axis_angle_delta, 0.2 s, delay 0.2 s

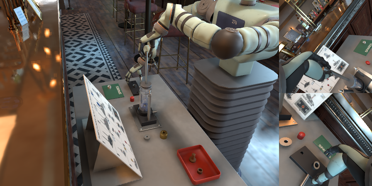R 449 -286 59, 0 0 -100, 100 0 0, 74, tips 13 -4 105, 21 82 106, 5 82 105. L 479 -4 356, 0 0 -100, -98 17 0, 4, tips 13 -30 104, 20 -46 105, 5 -47 105. Base. Camera 783 818 750, -26 -78 -56, -95 31 1

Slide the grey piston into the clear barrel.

right position: 0.0 0.2 0.0; gripper: 7.4; thumb: 0.0 -0.1 0.0; index: 0.0 0.0 0.0; middle: 0.0 0.0 0.0
left position: 0.0 0.2 0.0; rotation: -1.00 -0.08 0.02 0.1; gripper: 0.0; thumb: 0.0 -0.9 -0.3; index: -0.1 0.5 -0.2; middle: 0.1 0.4 -0.2
base: 0.0 0.0 0.0
